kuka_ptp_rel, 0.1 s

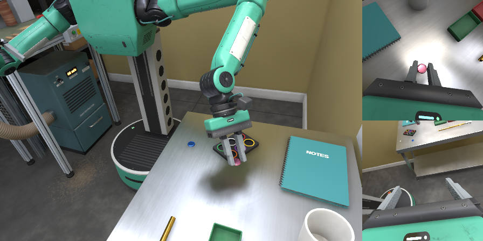R joints 61 32 -34 103 -81 89 -28, 572 -84 268, -2 77 -64, 100 0 -3, 110. L joints -34 107 8 97 -117 45 76, 574 673 63, 44 37 -82, 66 -75 1, 24. Torso joints 579. Camera 1021 745 542, -71 -35 -61, -37 92 -10

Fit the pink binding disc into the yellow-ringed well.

R: PTP_REL {A1 0.08, A2 -0.02, A3 0.01, A4 -0.01, A5 0.04, A6 0.04, A7 0.05}
L: PTP_REL {A1 3.75, A2 -2.70, A3 -1.45, A4 1.37, A5 -1.69, A6 2.93, A7 -0.47}
L: GRIP(0.0)
